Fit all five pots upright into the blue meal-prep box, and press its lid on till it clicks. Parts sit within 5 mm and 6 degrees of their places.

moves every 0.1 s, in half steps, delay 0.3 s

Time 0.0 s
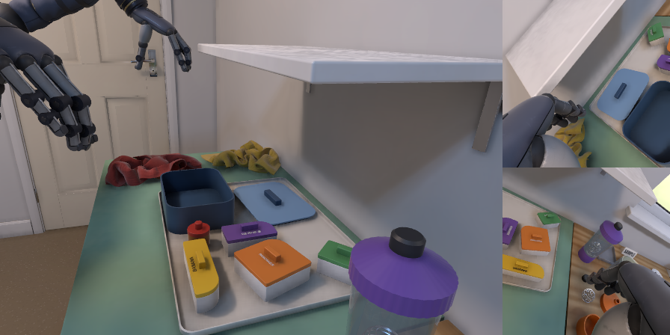C521 R437523339500600500600500495096t515488623i521606624m504606625r487607622l472604602e427473261 L442514463500600500400500506096t515512623i521394624m504394625r487393622l472396602e344492475

hold
Lm500502500
Li498500500m500519499r500511501l500502501
Li496500500m500544485r500542494l502524507
Li495500500m501555462r502563467l506554496
Lm502540457r503550448l507561468
Li498500500m502517469l505538455
Lm501504488l501511465
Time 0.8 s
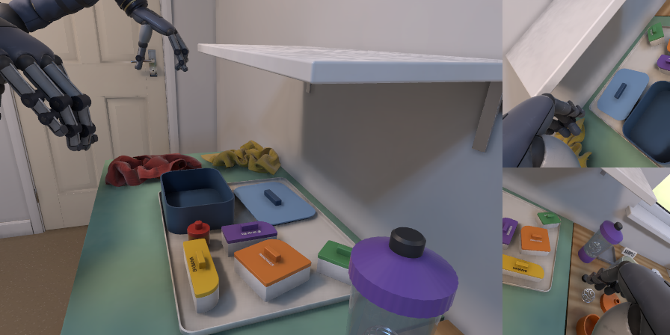C521 R437523339500600500600500495096t515488623i521606624m504606625r487607622l472604602e427473261 L442514463500600500400500505085t515512623i518395624m504428617r487424620l473411608e344492475

Lm500501494l500500486
Lm500500495r500500495l501500495
R500506500 L500506500l501499497
R500520500e500518500 L500520500r500500498l501500498e500518500
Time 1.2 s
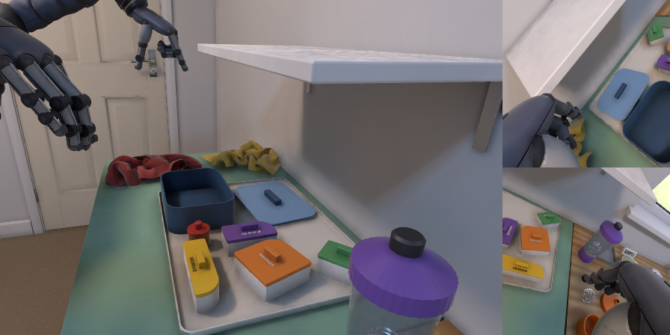C521 R437523339500600500600500495096t515488623i521606624m504606625r487607622l472604602e427473261 L442513463500600500400500505071t515512623i515395624m506456579r490460571l478462564e344492475

R500536500e500536500 L500536500r500500499l500499499e500536500
R500546500e500546500 L500546500e500544500
R500544500e500544500 L500544500e500544500
R498538499e498542499 L498538499e502544501
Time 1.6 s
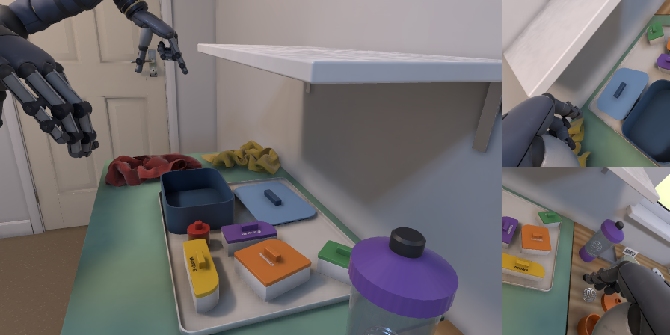C521 R437526339500600500600500495096t515488623i521606624m504606625r487607622l472604602e427475261 L442517463500600500400500506072t515512623i515394624m506456574r490460567l479462560e343493475

R498524499e498530499 L498524499e502532501
hold
hold
hold
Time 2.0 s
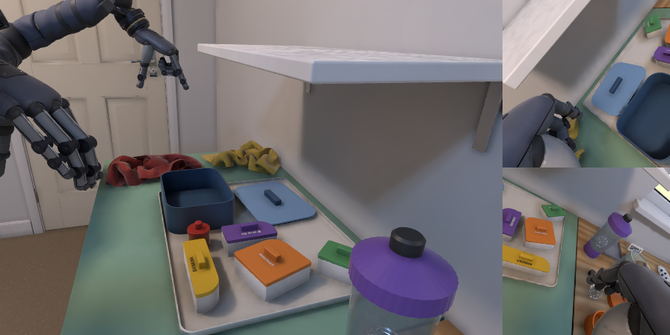C521 R437535339500600500600500495096t515488623i521606624m504606625r487607622l472604602e427484261 L442526463500600500400500506072t515512623i515394624m506456574r490460566l479461560e343503475

hold
hold
L505506496t500493502i500507502
L510516487502498501500t500488501i500511501
L525536468504494500500t500489501i500512501
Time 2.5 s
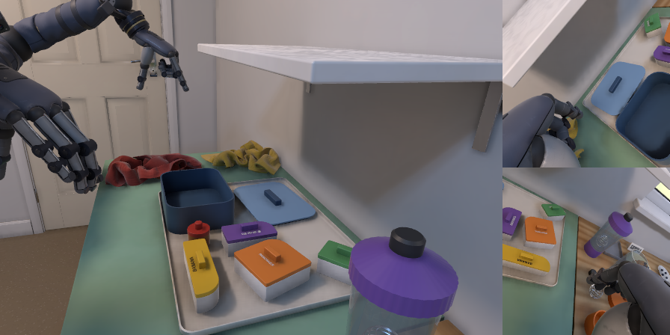C521 R437535339500600500600500495096t515488623i521606624m504606625r487607622l472604602e427486261 L442526463500600500400500506072t515512623i515394624m506456574r490460566l479461560e344504475

L542556450505492498500t500489500i500512500
L557574431507490499500t500490500i500510500
L565582422509488500500t500496500i500505500
L564580423507490499500t500496500i500503500
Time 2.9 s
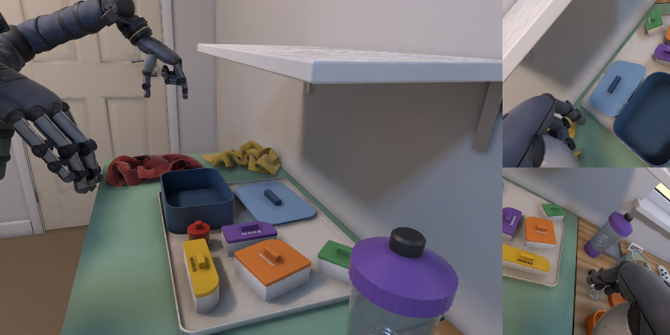C521 R437535339500600500600500495096t515488623i521606624m504606625r487607622l472604602e427486261 L446531459500600502400500503054t515500625i515407625m506456574r490460566l479461560e345504475

L557572431507490499500t500501500
L556572433507488499500t500489500i500512500m500500499r500499498l500500499e638658495
L564578426507486499500t500499500i500501500m500500501r500499500e642656467
L572580416510488499500t501486499i501513499m500500499r500500499l500500498
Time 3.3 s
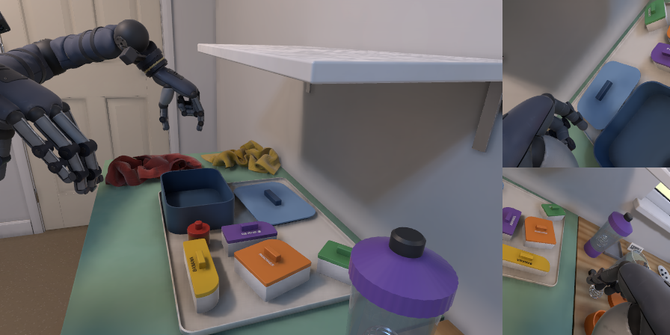C521 R437535339500600500600500495096t515488623i521606624m504606625r487607622l472604602e427486261 L459548443499600508400499495043t515493625i516415625m506456574r490460566l479461560e364512479

L570582411511488501500t500502500i500495500m500500501r500500501l500500501
L570574411511488501500l500500501
L571558414511488501500
R500500500 L570538416511488501500
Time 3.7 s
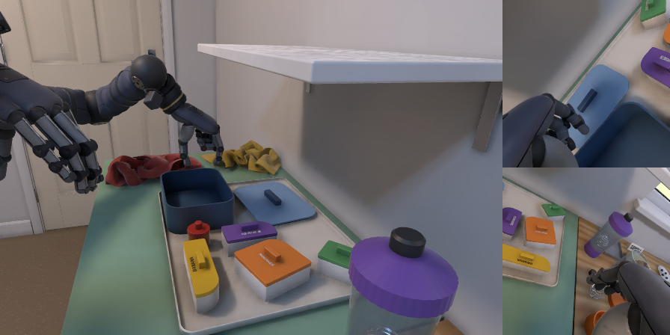C521 R437535339500600500600500495096t515488623i521606624m504606625r487607622l472604602e427486261 L473565427498599513401500485029t516485624i516425625m506456574r490460565l479461559e393543473

L568518415511486501500
L566506420509488500500
L557500431507490499500
L542500450506492501500
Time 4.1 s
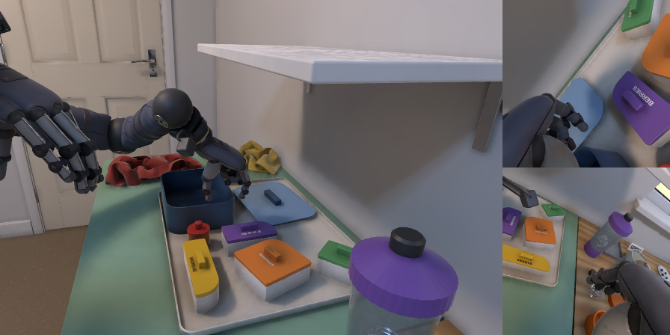C521 R437535339500600500600500495096t515488623i521606624m504606625r487607622l472604602e427486261 L488576409494598520403499476038t515490625i515417626m506456575r490460566l479461560e416557454

L524500470
L510500487
L504500497501500498500
hold
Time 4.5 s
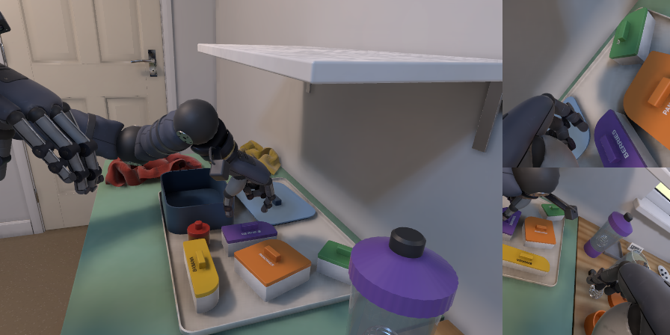C521 R437535339500600500600500495096t515488623i521606624m504606625r487607622l472604602e427486261 L498576396491597524405499469038t515490625i515417626m506456575r490460566l479461560e430557436

L500500500
hold
L498502499t500495500i500505500
L496508500
L496518500
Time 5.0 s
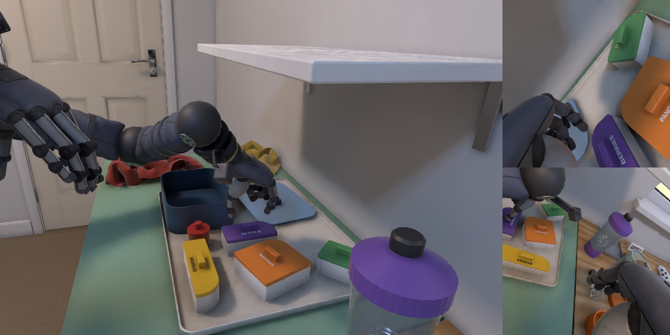C521 R437535339500600500600500495096t515488623i521606624m504606625r487607622l472604602e427486261 L499576395492596525405500469038t515490625i515417626m506456575r490460566l479461560e432557434

L497528501t500496500i500505500
L497532501i500505500
L498526499t500496500i500505500
L500514500t500496500i500506500
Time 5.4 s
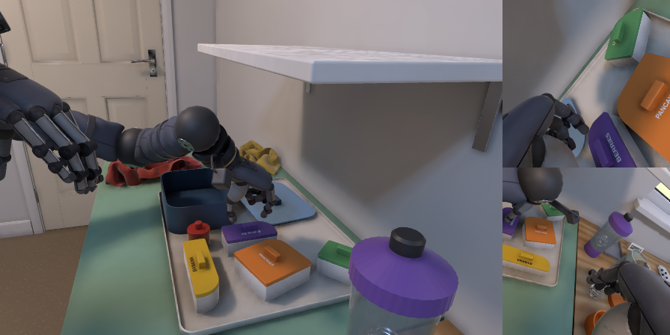C521 R437535339500600500600500495096t515488623i521606624m504606625r487607622l472604602e427486261 L499579395492596525405500469031t515485625i515422626m506456575r490460566l479461560e431558434

L500506500t500495500i500506500
Lt500495500i500506500
Lt500495500i500501500
Lt500497499i500503499
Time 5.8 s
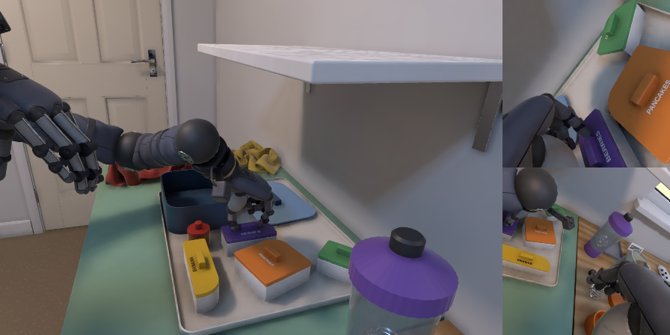C521 R437535339500600500600500495096t515488623i521606624m504606625r487607622l472604602e427486261 L499584395492596525405500469023t515481625i516428626m506456575r490460566l479461560e430561435

Lt500492498i500509498m500500498r500500498l500500499
L500496500t501488497i502515496m500500497r500500497l501500497
L500486500t501485497i502516496m500500497
L499464502500502500500m500500497r500500497l501499497e507482504
L495436504500508500500m500500497r500500497l501500497e509468512
L488420514500522500500m500500497l500500498e500464530
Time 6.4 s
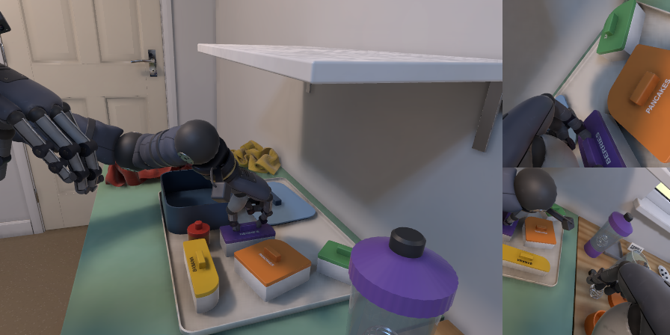C521 R437535339500600500600500495096t515488623i521606624m504606625r487607622l472604602e427486261 L498584395492596525405500469019t515478624i515431625m506456573r490460565l479461559e430561435

L479426529500544500500m500500497r500500497l500500498e476468560
L467446546499564502500
L462472556499578502500m500500497r500500497l500499498
L458490559498586499500
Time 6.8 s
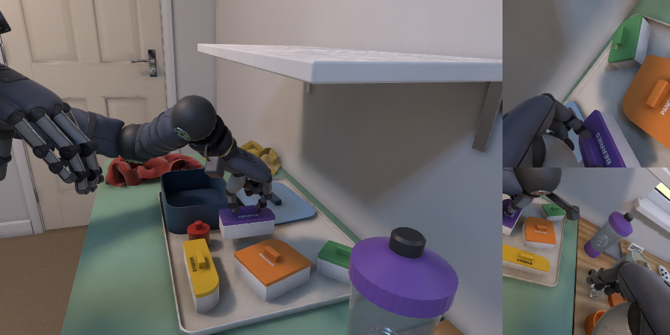C521 R437535339500600500600500495096t515488623i521606624m504606625r487607622l472604602e427486261 L497572396494596526403500476018t515478625i516432625m506456569r491460561l479461555e431555438

L457498561497588501500m500500497r499499498l500499498
L457500561499588502500
L459500562499586502500
L462498559498582499500m500499498r500499499l500499499
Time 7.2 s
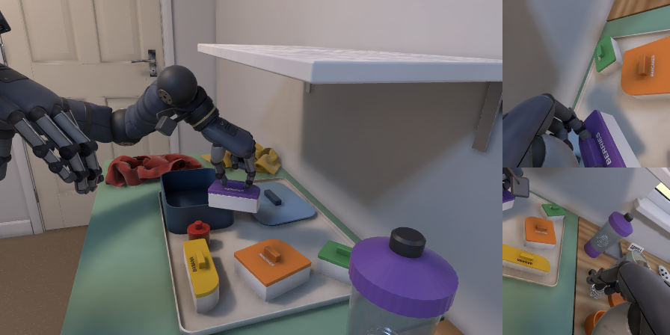C521 R437535339500600500600500495096t515488623i521606624m504606625r487607622l472604602e427486261 L490565407508596525405500530018t515478625i515432625m506456566r491460558l479460553e415551458

L467498555498574499500
L474500543497558501500
L485500526499536502500r500498499
L493500512500518500500
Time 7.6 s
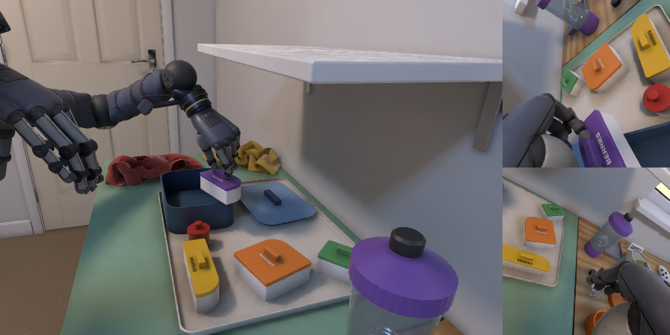C521 R437535339500600500600500495096t515488623i521606624m504606625r487607622l472604602e427486261 L482565420521596516441499581019t515478625i515432625m506456563r490459557l478459551e397545471

hold
hold
hold
L500508500
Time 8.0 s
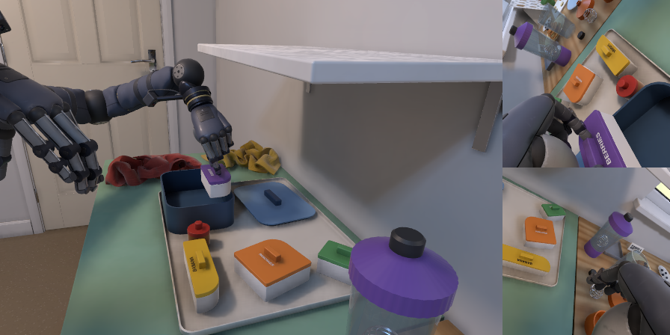C521 R437535339500600500600500495096t515488623i521606624m504606625r487607622l472604602e427486261 L479565426525596508468500595019t515478625i515432625m506455562r490457556l478458551e393543473

L500518500501500498500
L503524499
L506526497
L507528495
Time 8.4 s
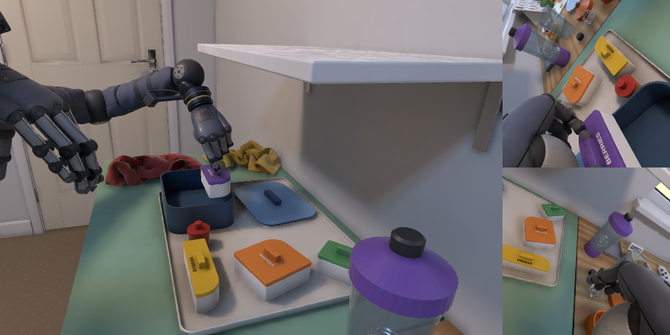C521 R437535339500600500600500495096t515488623i521606624m504606625r487607622l472604602e427486261 L478566426525596508468500595019t515478625i515432625m506455562r490457556l478458551e392543473

L505530496
L501532498
L500534500
L500534500
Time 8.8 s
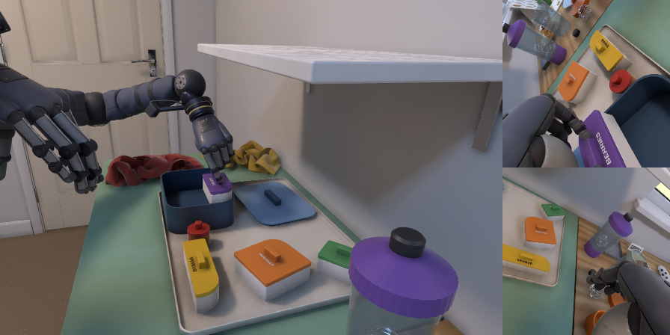C521 R437535339500600500600500495096t515488623i521606624m504606625r487607622l472604602e427486261 L480571425526596508468500595019t515478625i515432625m506455562r490457556l478458551e392545473

L498532499
L498524499
L500516500
L500508500
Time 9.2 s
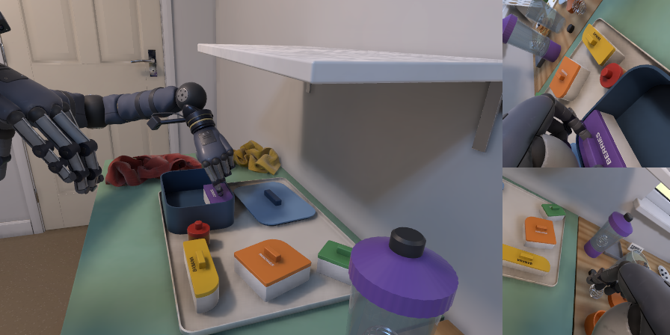C521 R437535339500600500600500495096t515488623i521606624m504606625r487607622l472604602e427486261 L480579425526596508468500595019t515478625i515432625m506455562r490457556l478458551e391546473

hold
hold
Lt501492499i501507499
Lt501500500i500501500
